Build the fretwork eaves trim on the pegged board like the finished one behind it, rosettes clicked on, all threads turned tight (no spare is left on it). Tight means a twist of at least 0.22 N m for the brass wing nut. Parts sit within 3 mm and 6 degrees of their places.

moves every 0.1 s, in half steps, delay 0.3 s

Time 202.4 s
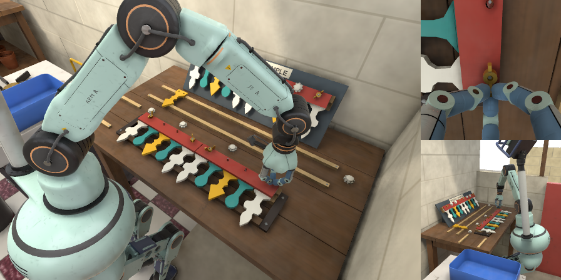C546 R542655355500600500592500539000t500491646i508504646m494503646e471544361

R508502503t500500501i499500500m500499500
R508502503t500498500i502501500m498501500
R506502502t500497499i504503500m496503500
R504504501t500491499i509506500m489507500
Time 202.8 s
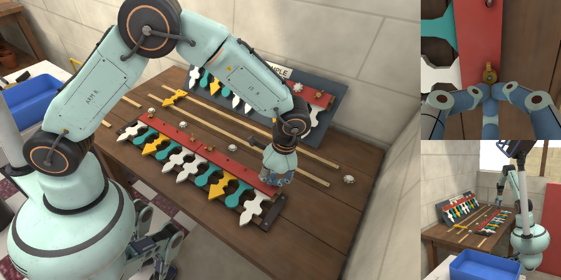C546 R542655355500600500592500539001t500490646i508504646m494503646e471544361

Rt500480499i516510501m482511501
R503502502t500480499
R502500504t500490500i510506500
R495500507t500500501m495503500
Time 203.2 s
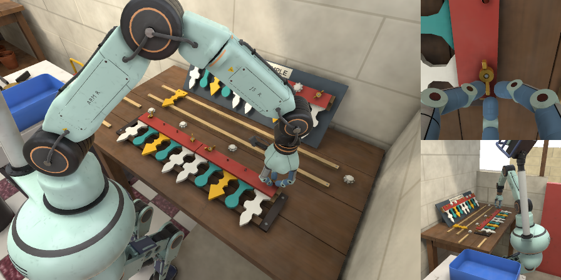C546 R543656355500600500592500539016t500482646i514508646m488507646e472545361

R486500512t500503501
R480500528t500502500
R481498541
R504498542
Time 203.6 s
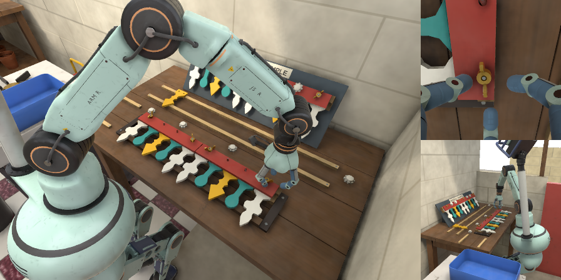C546 R542656357500600500592500539044t500470647i526515646m474515647e472544362

R531500536
R547502513
R548500485
R529500459t500504499
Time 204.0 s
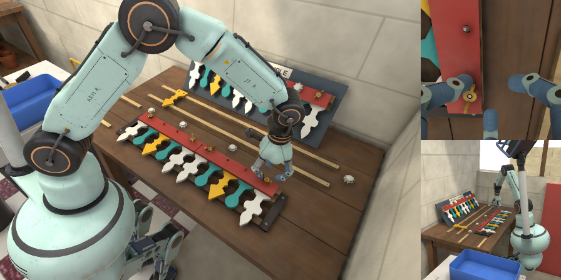C546 R542656364500600500592500539046t500468647i526515646m474515647e470544365

R501502450
R474500457
R453500477
R453500508
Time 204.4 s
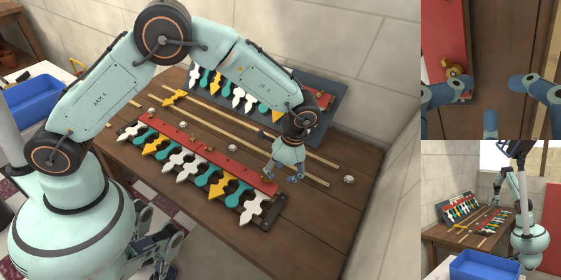C546 R549656360500600500592500539044t500471646i526515646m474515647e475549363

R463500535t500495502
R490500549t500495502
R518500547t500497501
R540502523
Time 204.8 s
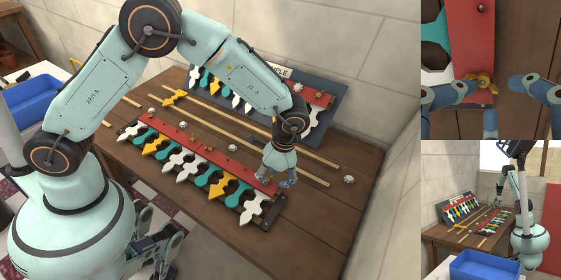C546 R541656358501600500592499539042t500474645i526515646m474515647e471544362

R548502497
R536502469t500503499
R515500452t500504499
R485498452t500504499
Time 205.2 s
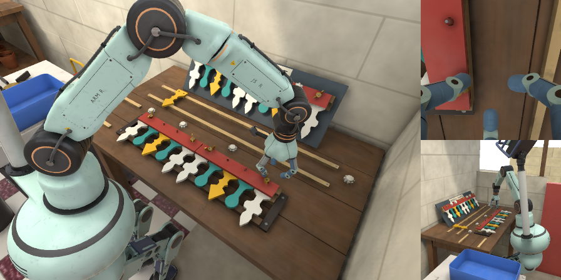C546 R546656365500600500592500539047t500466648i526515646m474515647e473546365

R461500465
R449500496
R456500525t500496501
R479500544t500496501
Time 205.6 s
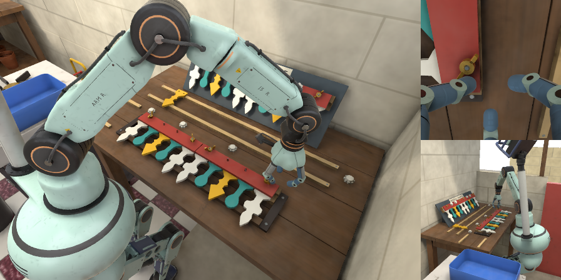C546 R547656357500600500592500539042t500474646i526515646m474515647e475548362

R507500549t500496501
R532502535
R546502511t500501500
R544502479t500503499
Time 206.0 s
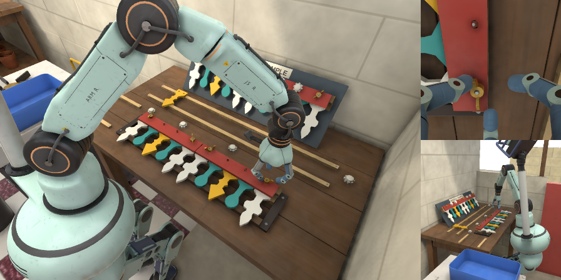C546 R541656362500600500592499539045t500469647i526515646m474515647e470543364

R527500458t500505499
R497500452t500505499
R469500456t500503499
R451500483
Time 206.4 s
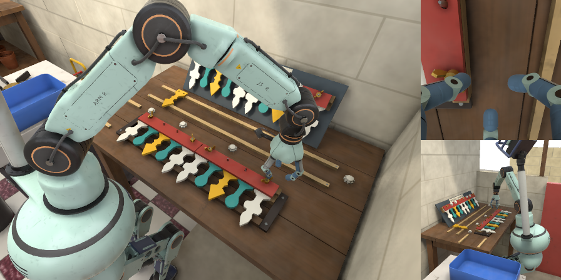C546 R549656363500600500592500539047t500467647i526515646m474515647e475548364

R450500511t500497501
R469500537t500495502
R494500550t500494502
R523502543
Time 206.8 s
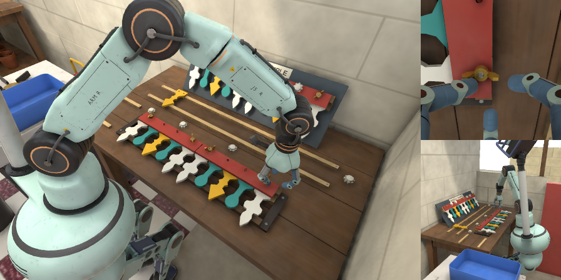C546 R543656357500600500592499539041t500475645i526515646m474515647e472545361

R543502523
R546502493
R536500467t500504499
R509500453t500505499
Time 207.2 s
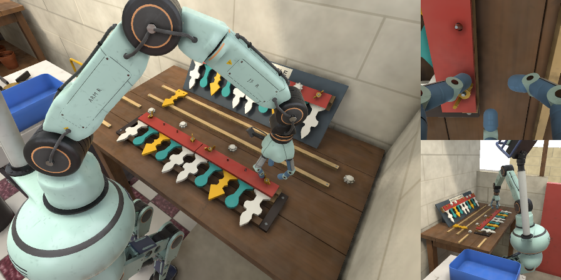C546 R544656365500600500592500539047t500466648i526515646m474515647e471545365

R483500451t500505499
R458500473
R447500499
R460500528t500496501
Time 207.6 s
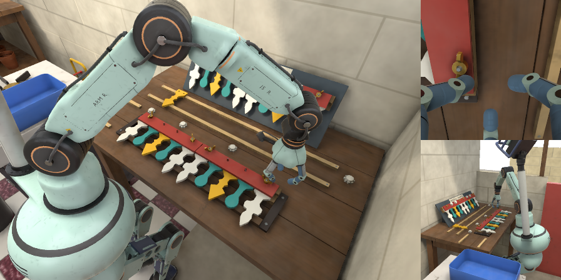C546 R548656357500600500592500539042t500473646i526515646m474515647e475548362

R479502547t500495501
R503502544t500495501
R521500532
R526500516
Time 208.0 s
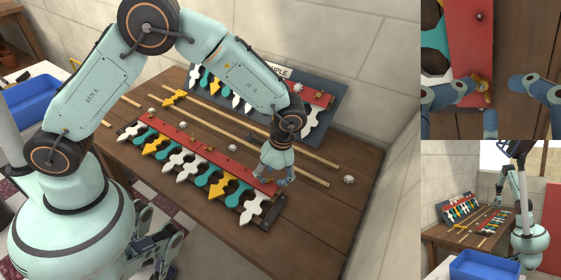C546 R540656360501600500592499539043t500471646i526515646m474515647e471543363

R524500504t500503499
R518500498t500506499
R515500496t500509498
Rt500511498
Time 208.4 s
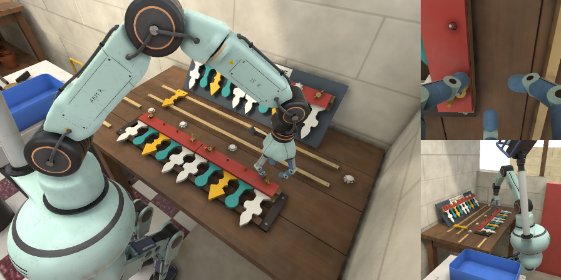C546 R544656365500600500592500539049t500463648i526515646m474515647e472545365

Rt500513497
Rt500514497
Rt500515497
R508500499t500516496
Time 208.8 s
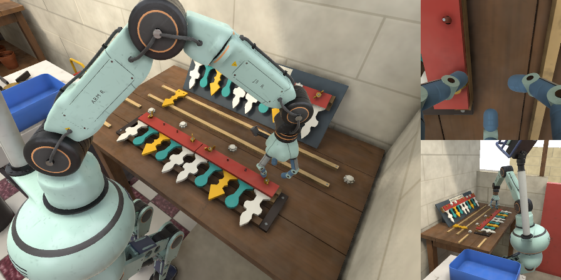C546 R545656365499600500592500538049t500462648i526515646m474515647e473547365

Rt500517496
Rt500517495
R504498498t500517495
R494496498t500518495
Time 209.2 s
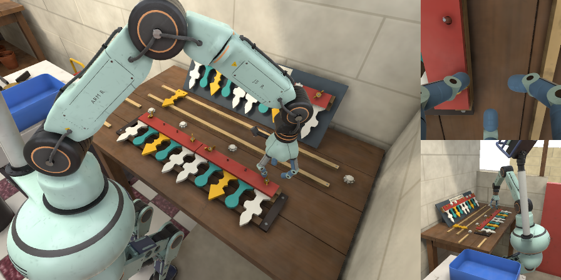C546 R545656365499600500592501538048t500465648i526515646m474515647e473547365

R488482499t500517495
R493460500t500514495
R494440501
R493430503t500493502
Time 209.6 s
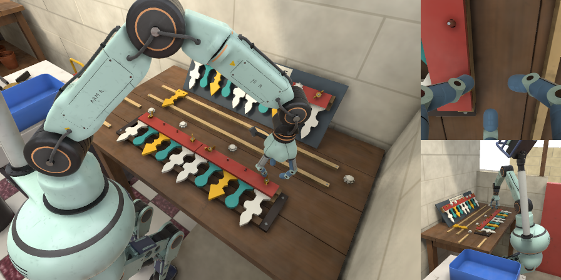C546 R544656365500600500592500538043t500472647i526515646m474515647e473546365

R478436514t500488504
R455462532t500489504
R437484548t500494502
R426496556
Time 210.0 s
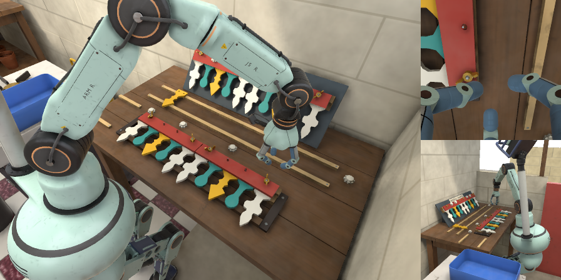C546 R541641367501600500592499539040t500476645i526515646m474515647e464538365

R430498551
R451498534
R475500519
hold
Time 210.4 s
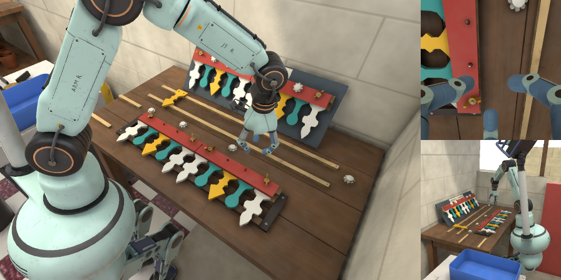C546 R528639377501600500592499539044t500471647i526515646m474515647e455532369

hold
hold
R500500500 B500499500
B500495500
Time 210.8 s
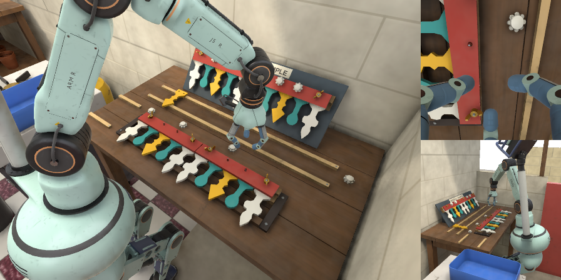C546 R523639380500600500592499539044t500471647i526515646m474515647e450530370

B500490500
B500484500
B500479501
B500475501
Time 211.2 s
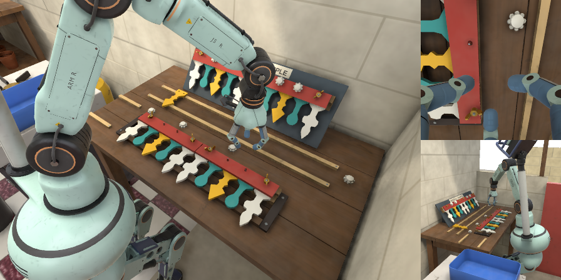C546 R524639380500600500592500539044t500471647i526515646m474515647e451530370

B500472500
B500469500
B499466501
B499464501
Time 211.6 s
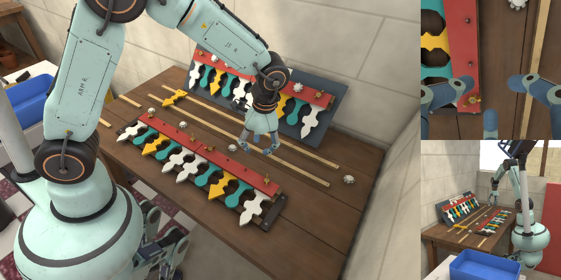C546 R531639374500600500592500539044t500471647i526515646m474515647e458530365

B500464500
B500464500
B500465501
B500466501
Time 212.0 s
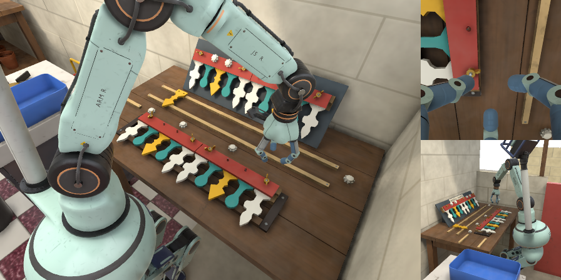C546 R543639365500600500592500539044t500471647i526515646m474515647e469530356

B500469500
R499500502 B500472500
B500475500
B500480501
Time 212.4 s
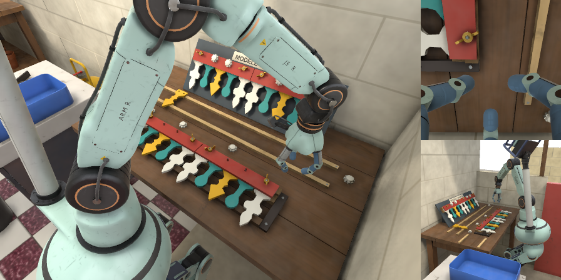C546 R557639354500600500592500539044t500471647i526515646m474515647e485530344

B499484501
B499490500
B500495500
hold
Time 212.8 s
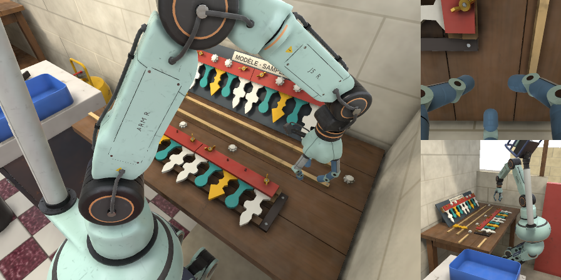C546 R564639349500600500592500539044t500471647i526515646m474515647e491530340

hold
hold
hold
hold
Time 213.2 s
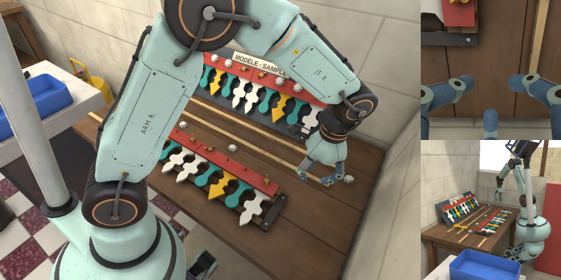C546 R565639348500600500592500539044t500471647i526515646m474515647e493530338

hold
Rt500496501i503502501m497502501
Rt500483504i514508504m486508504
Rt500465504i530517504m470518504
Rt500458500i538522500m464521500
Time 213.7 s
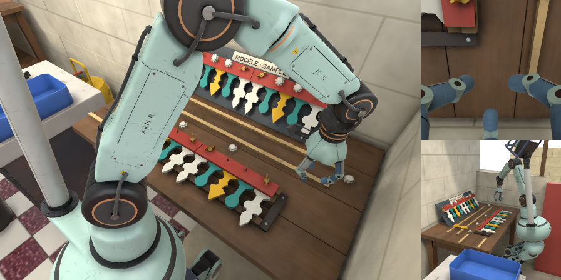C546 R565639348500600500592500539044t500470647i526515646m474515647e493530338

Rt500466496i531518496m469518496
hold
Rt500492497
hold
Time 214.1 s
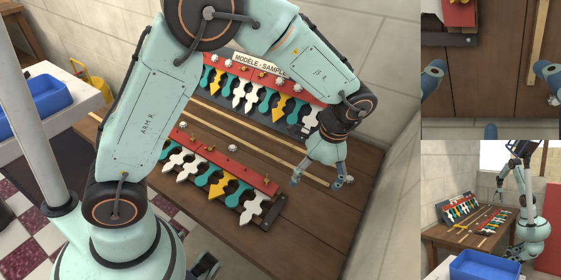C546 R565639348500600500592500539131t500426649i564537650m437536650e493530338

hold
Rt500505500i499499499m500500499
Rt500515504i489494503m510494503
Rt500528507i481489506m519489506
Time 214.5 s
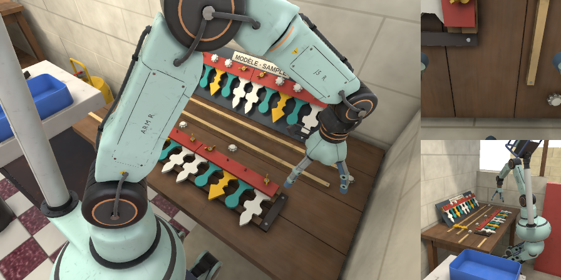C546 R565639348500600500592500539142t500418647i570541647m430541647e493530338

Rt500528506i481489505m519489505
Rt500528503i481489503m519489503
Rt500520500i481489501m519489501
Rt500514499i481489500m519489500
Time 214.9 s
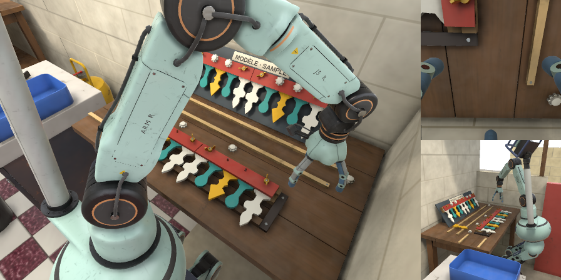C546 R565639348500600500592500539114t500439652i558533651m442534651e493530338

Rt500510497i482489498m518490498
Rt500510496i486492497m514492497
Rt500510495i490494497m510494497
Rt500508496i493496497m507496497
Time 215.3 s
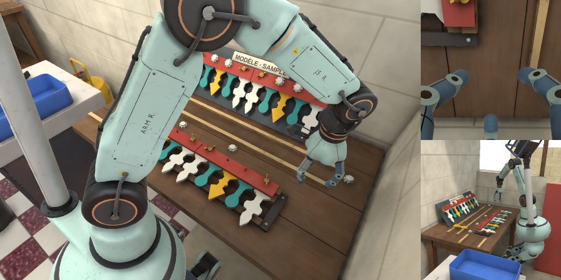C546 R565639348500600500592500539062t500464653i535520652m464521653e493530338

Ri495497497m506497497
R502500501t500492497i507504494m493504494
R509504504500506500500t500492492i506504484m494503484
R523512509500514500500t500493487
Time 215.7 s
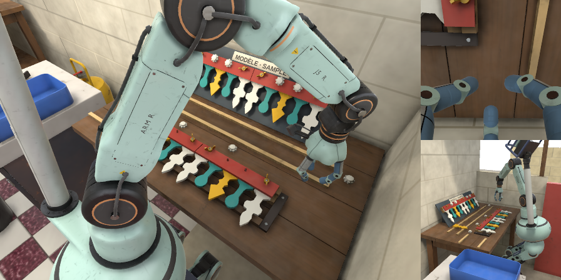C546 R565639348500600500592500539035t500476647i522513649m477513649e493530338

R544522517500526500500t500498489i500500491m500500491
R565530526500538500500t500503493i494497497m506497497
R583538535500548500500i495497499m505497499
R596546541500556500500t500504499i496497500m505497500
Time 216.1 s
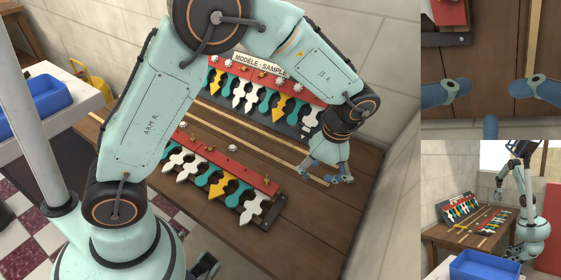C546 R569641350500600500595500532045t500469637i526515634m474515634e495531339

R602550543500558500500t500506499i496498500m504498500
R599548541500556497500t500503500i500500501m501500500
R588540536500550497500t500506498i495497497m505497497
R576534532501544498500t500503500i499499500m501499500
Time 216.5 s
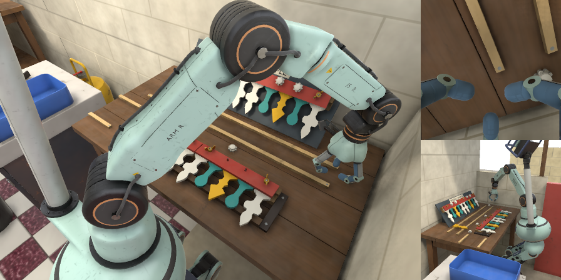C546 R588649358499600500600501494034t500473633i521512632m479512633e511545342

R553524523501530498500t500503498i494496497m506496497
R531516515501520498500t500500501i500500501m499500501
R513506507t500502499i496498498m504498498
R504500501t500500502i502502502m497502502
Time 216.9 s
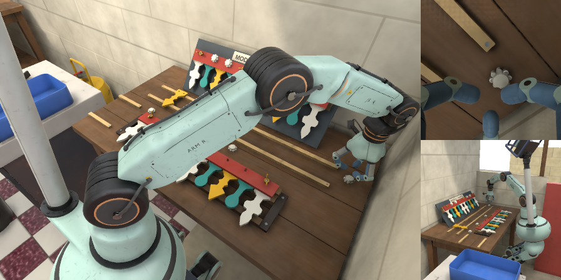C546 R606658365499600500592501460025t500479632i518510632m482510632e526565345

hold
Rt500499501
R498500499
R494502491498500499500i501500500
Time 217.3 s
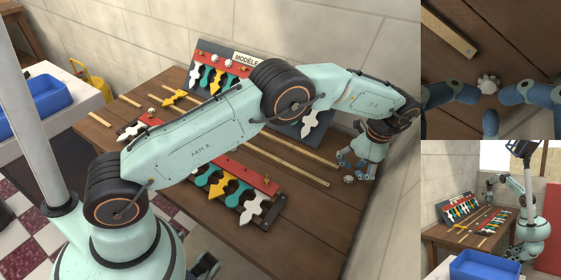C546 R608659366500600500589500454022t500480632i516509632m484509631e529571346

R492502484498502499500
R494500488
hold
hold
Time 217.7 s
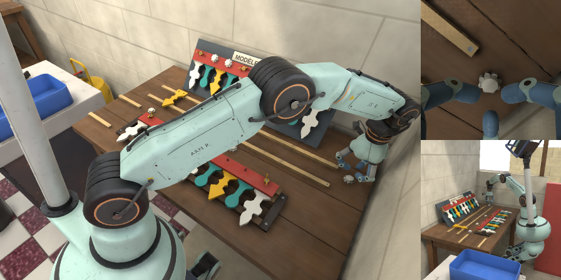C546 R608659365500600500589500454026t500479633i518511633m482511633e528570346

hold
hold
R500518503500498500500
R501536506502498501500
R502540504
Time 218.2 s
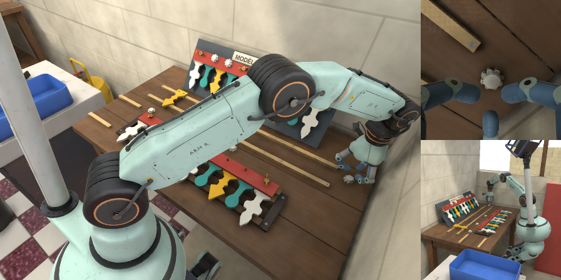C546 R607659364500600500589500454026t500479633i518511633m482511633e528568345

R502536501
R500522500
hold
hold
